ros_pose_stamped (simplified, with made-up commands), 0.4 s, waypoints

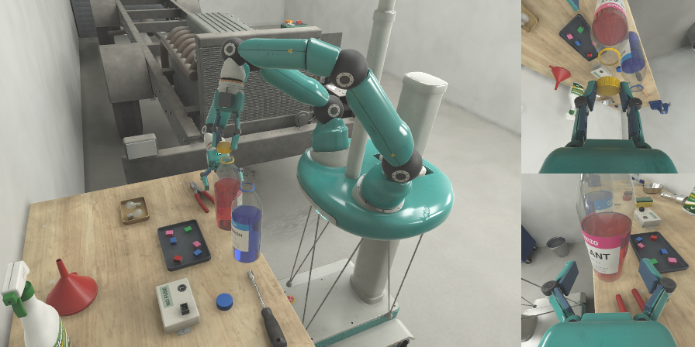R 518 -31 102, 13 94 -32, 99 -14 0, 96. L 533 35 292, 26 38 -89, -82 57 0, 38. Camera 787 841 759, -34 -76 -56, -92 39 3
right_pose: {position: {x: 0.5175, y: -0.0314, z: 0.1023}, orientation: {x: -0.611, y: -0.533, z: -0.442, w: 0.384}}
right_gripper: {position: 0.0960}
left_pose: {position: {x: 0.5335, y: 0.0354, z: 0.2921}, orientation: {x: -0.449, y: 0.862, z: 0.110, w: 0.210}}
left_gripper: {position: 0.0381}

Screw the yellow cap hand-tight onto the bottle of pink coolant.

right_pose: {position: {x: 0.5196, y: -0.0182, z: 0.0991}, orientation: {x: -0.610, y: -0.534, z: -0.445, w: 0.381}}
left_pose: {position: {x: 0.5277, y: 0.0277, z: 0.2868}, orientation: {x: -0.450, y: 0.861, z: 0.103, w: 0.213}}
left_gripper: {position: 0.0300}
